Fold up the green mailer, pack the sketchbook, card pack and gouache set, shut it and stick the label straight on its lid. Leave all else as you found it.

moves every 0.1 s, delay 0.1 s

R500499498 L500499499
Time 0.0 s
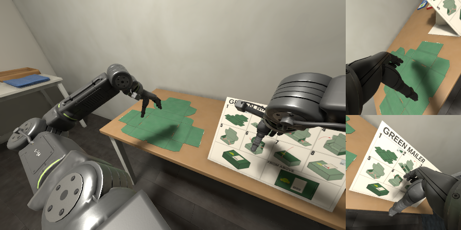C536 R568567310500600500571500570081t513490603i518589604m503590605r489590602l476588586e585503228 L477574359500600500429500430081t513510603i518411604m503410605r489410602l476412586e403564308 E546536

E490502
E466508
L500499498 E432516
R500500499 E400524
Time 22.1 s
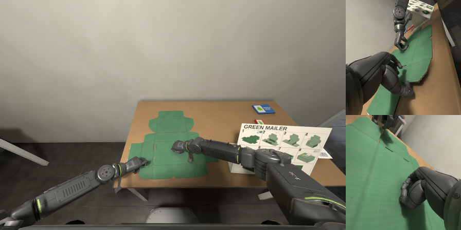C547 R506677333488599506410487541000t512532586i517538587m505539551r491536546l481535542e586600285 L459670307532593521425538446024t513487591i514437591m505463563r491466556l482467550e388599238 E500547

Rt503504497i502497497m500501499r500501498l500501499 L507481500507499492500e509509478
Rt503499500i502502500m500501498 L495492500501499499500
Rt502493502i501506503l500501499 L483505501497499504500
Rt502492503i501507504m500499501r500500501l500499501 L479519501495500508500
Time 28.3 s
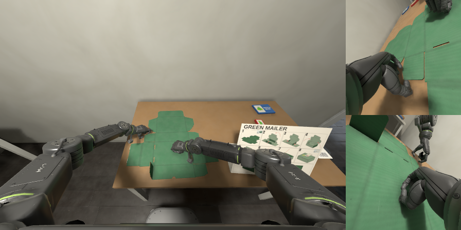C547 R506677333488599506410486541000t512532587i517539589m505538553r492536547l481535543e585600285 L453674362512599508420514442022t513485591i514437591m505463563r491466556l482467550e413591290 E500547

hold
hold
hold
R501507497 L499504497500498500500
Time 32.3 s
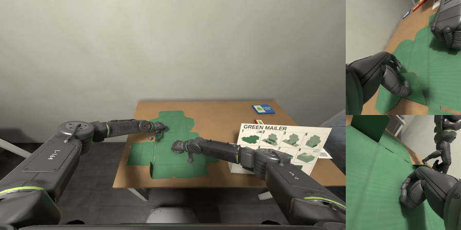C547 R506677333488599506410486541000t512531587i517539589m505538553r492536547l481535543e585600285 L483666362511599508422514439023t513485590i514437591m505463563r491466556l482467550e421581300 E500547

L515523500t502498500
L509517500
L504510499
hold
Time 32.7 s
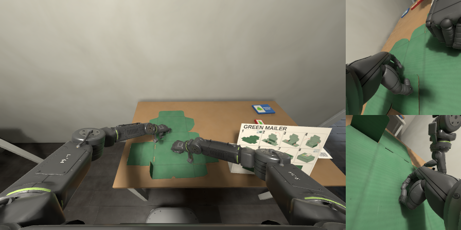C547 R506677333488599506410486541000t512531587i517539589m505538553r492536547l481535543e585601285 L488673362511599508422514439020t516483590i514437591m505463563r491466556l482467550e429589298 E500547

L499499500t499501500
L493487500t499502501
L485476499t498502501
L473471498t498502501e470468506
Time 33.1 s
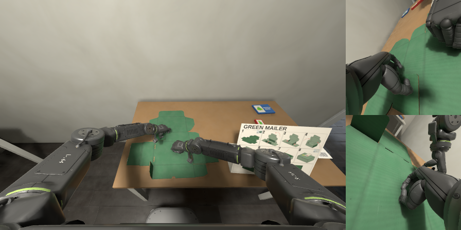C547 R506677333488599506410486541000t512531587i517539589m505538553r492536547l481535543e585601285 L487671362511599509422514439021t515483590i514437591m505463563r491466556l482467550e428589298 E500547

L466474497e466474498
L462483498
L463489498
L470482498
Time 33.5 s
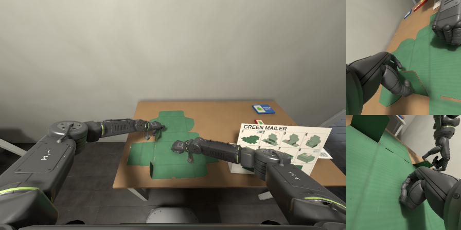C547 R506677333488599506410486541000t512531587i517539589m505538553r492536547l481535543e585601285 L476663362511599509422514439022t513485591i514437591m505463563r491466556l482467550e417580299 E500547

L477470497
L483468495
L483477490
L475488481
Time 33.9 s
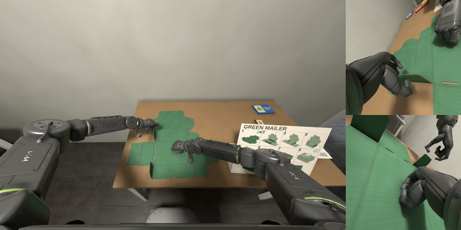C547 R506677333488599506410486541000t512531587i517539589m505538553r492536547l481535543e585600285 L468655360511599509422514439022t513485591i514437591m505463563r491466556l482467550e408574296 E500547

L464495472e467488478
L454503464e461495467
L450509460e460505458
L449518459e464515453
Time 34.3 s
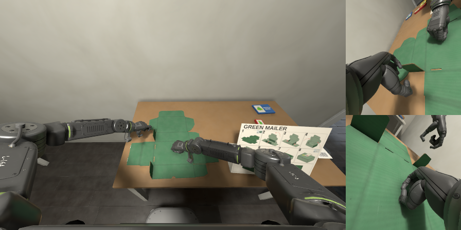C547 R506677333488599506410486541000t512531587i517539589m505538553r492536547l481535543e585600285 L456653351511599509422514439022t513485591i514437591m505463563r491466556l482467550e398569289 E500547

L451524460
L454529464
L460532468
L471537476
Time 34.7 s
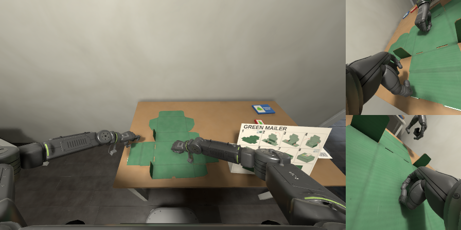C547 R506677333488599506410486541000t512531587i517539589m505538553r492536547l481535543e585600285 L439661338511599508422514439022t513485591i514437591m505463563r491466556l482467550e387575273 E500547

L483541484
L493532492
hold
hold
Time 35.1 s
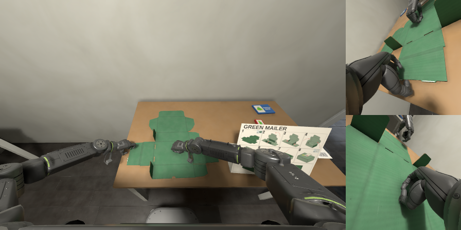C547 R506677333488599506410486541000t512531587i517539589m505538553r492536547l481535543e585600285 L433673333511599508422514439022t513485591i514437591m505463563r491466556l482467550e387585266 E500547

L500501499
hold
hold
L501505501
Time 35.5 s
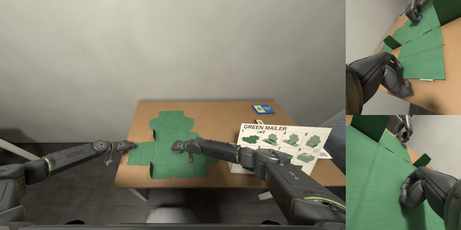C547 R506677333488599506410486541000t512531587i517539589m505538553r492536547l481535543e585600285 L433674332511599508422514439022t513485591i514437591m505463563r491466556l482467550e387586265 E500547

L503510502
L505510502
L508505502
L510501501
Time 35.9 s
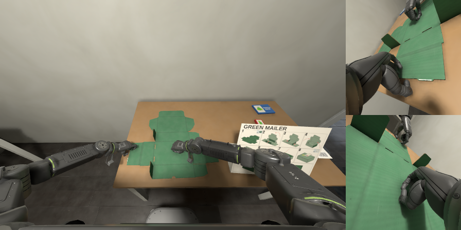C547 R506677333488599506410486541000t512531587i517539589m505538553r492536547l481535543e585600285 L434676333511599508422514439022t513485590i514437591m505463563r491466556l482467550e389588266 E500547

L512500500501500500500
L510496500504500496500
L508491500507500491500t502499500
L508485500510500485500t504497499
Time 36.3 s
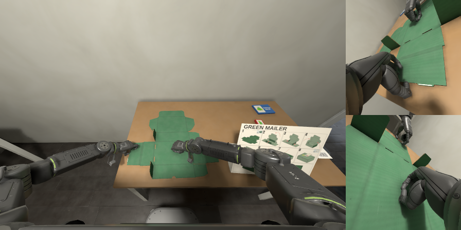C547 R506677333488599506410486541000t512531587i517539589m505538553r492536547l481535543e586600286 L437676333513599510422517440025t510487592i514437591m505463563r491466556l482467550e389588266 E500547

L507480500513500482500
L508477499515500481500t506494497
L510476499515500481500t507492497e508527466
L513477499512499485500t508491496e509523472
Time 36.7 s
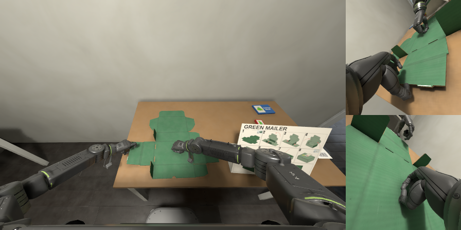C547 R507677333488599506410486541000t512531587i517538589m505538553r492536547l481535543e586600286 L438669333531592524427539444027t509489592i514437591m505463563r491466556l482467550e389595256 E500547

R500510497 L514480500507499490500e507517479
L503491500502499497500t509492497e504509488
L490503501497500503500e502503497
L482519501495500506500t507497499e503502504
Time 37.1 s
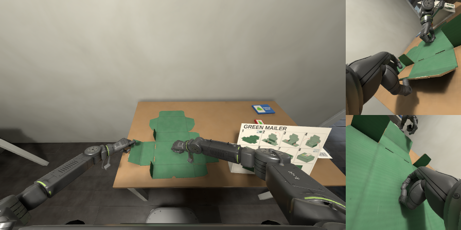C547 R506677333488599506410486541000t512531587i517539589m505538553r492536547l481535543e585600286 L439663333539587531431550447019t515481588i514437591m505463563r491466556l482467550e390599248 E500547

L483528501494499508500t499502502
L491530500495499506500t496504503
L499524500t495504503
L507515501
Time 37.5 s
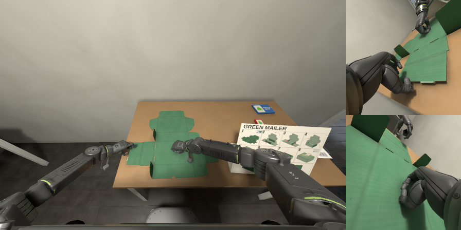C547 R506677333488599506410486541000t512531587i517539589m505538553r492536547l481535543e585600286 L434672333533591525428541444020t516482590i514437591m505463563r491466556l482467550e392601250 E500547

L513507501t498502500
L516501501
L519498501
L518494502t503497499
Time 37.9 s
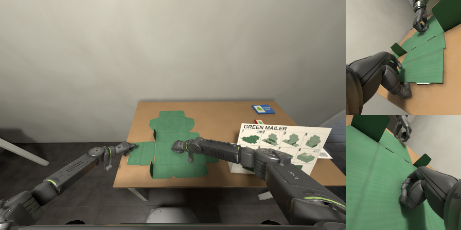C547 R506677334488599507410486541000t512531587i517538589m505538553r492536547l481535543e586600286 L437674333531592525428540443026t510488591i514437591m505463563r491466556l482467550e394603252 E500547

Ri503486489 L517490502t505495498
L515481501t507494498
L516474501t508493498
L521464501t508493498
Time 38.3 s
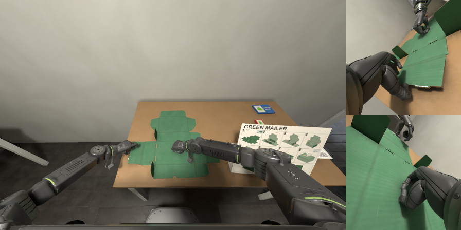C547 R507677334488599506410486541000t512531587i517538589m505538553r492536547l481535543e586600286 L440670334531592525428539443026t508488591i514437591m505463563r491466556l482467550e393601252 E500547

L527457501t509493498e482472508
L533455501t509493498
L535456501t508495499
L537463502t504497500
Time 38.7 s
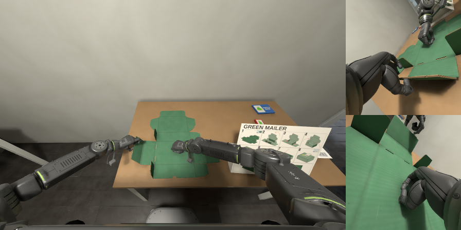C547 R506677333488599506410486541000t512531587i517538589m505538553r492536547l481535543e585600286 L448656334531592525428540443020t516482589i514437591m505463563r491466556l482467550e386592254 E500547

L538470502t502499501
L534479501t500500501
L526486501t500501501
L515493500t498501501
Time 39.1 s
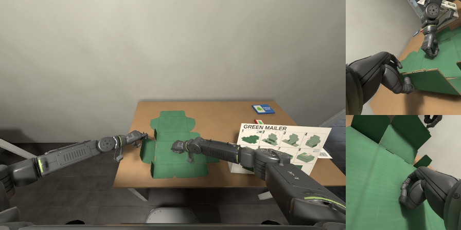C547 R506677333488599506410486541000t512531587i517538589m505538553r492536547l481535543e585600286 L460646335531592525428540443019t518482589i514437591m505463563r491466556l482467550e384582263 E500547

L506498500t498501501
L493504499t497501501
L481509499t497502501
L471515499
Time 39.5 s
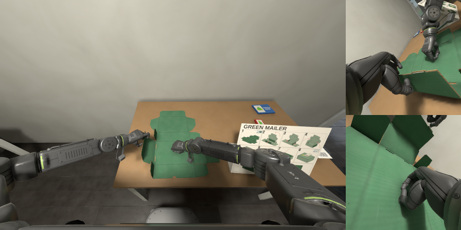C547 R506677333488599506410486541000t512531587i517538589m505538553r492536547l481535543e585600286 L461646334532592525428540443021t515483590i514437591m505463563r491466556l482467550e384578267 E500547

L464520499
L462524499t499501500
L462526498
L465522498
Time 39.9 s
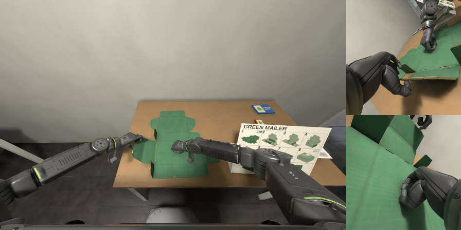C547 R506677333488599506410486541000t512531587i517538589m505538553r492536547l481535543e585600286 L449652334532592524428540444022t513485591i514437591m505463563r491466556l482467550e384588255 E500547

L470512499
L476502499t501499499
L485496500
L492493500
